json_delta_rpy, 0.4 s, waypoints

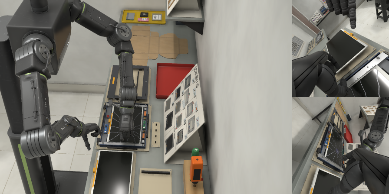R 247 -149 117, 36 -4 -93, 38 92 10, 60, tips 13 -10 103, 13 89 104, 5 37 62, -8 34 56, -18 33 50. L 362 -70 60, 0 0 -100, -1 100 0, 16, tips 14 -19 91, 14 -60 92, 5 -37 62, -8 -34 56, -18 -33 50. Base. Camera 510 -1317 1340, -3 77 -64, 100 5 2

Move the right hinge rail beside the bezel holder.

{"right": {"position": {"x": -11.6, "y": 29.4, "z": -20.0}, "rotation": {"roll": -5.7, "pitch": -6.2, "yaw": 18.2}, "grip": 0.62, "thumb": {"thumb_x": -0.1, "thumb_y": 10.2, "thumb_z": 3.2}, "index": {"index_x": 0.0, "index_y": -6.4, "index_z": 2.5}, "middle": {"middle_x": 0.0, "middle_y": -0.5, "middle_z": 0.8}, "ring": {"ring_x": 0.0, "ring_y": 0.1, "ring_z": -0.1}, "little": {"little_x": 0.0, "little_y": 0.0, "little_z": -1.0}}, "left": {"position": {"x": -0.2, "y": 0.4, "z": -0.6}, "grip": 0.21, "thumb": {"thumb_x": -0.1, "thumb_y": 0.5, "thumb_z": 0.0}, "index": {"index_x": -0.2, "index_y": -0.9, "index_z": 0.3}, "middle": {"middle_x": 0.0, "middle_y": 0.0, "middle_z": 0.3}, "ring": {"ring_x": -0.4, "ring_y": 0.1, "ring_z": -0.5}, "little": {"little_x": 0.9, "little_y": 0.0, "little_z": 0.0}}, "base": {"forward": 0.1, "left": -0.2, "turn_left": 0.0}}
